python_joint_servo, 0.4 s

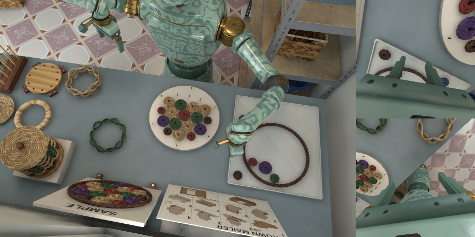R joints 147 51 -85 119 -102 136 -137, 397 -210 281, 1 0 -100, -33 -94 0, 110. L joints 101 58 -70 83 131 -129 8, 590 404 86, -1 -1 -100, -89 -46 1, 51. Torso joints 154. Base. Camera 965 332 1140, -37 -16 -92, -37 93 -1
right.servo_j([2.563, 0.887, -1.489, 2.070, -1.778, 2.367, -2.390])
right.gripper.move(0.110)
left.servo_j([1.755, 1.009, -1.221, 1.444, 2.287, -2.252, 0.131])
left.gripper.move(0.051)
torso.move(0.154)
base.move(0.000, 0.000, 0.000)

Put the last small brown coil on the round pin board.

left.servo_j([1.730, 0.789, -1.083, 0.885, 2.029, -2.224, -0.490])
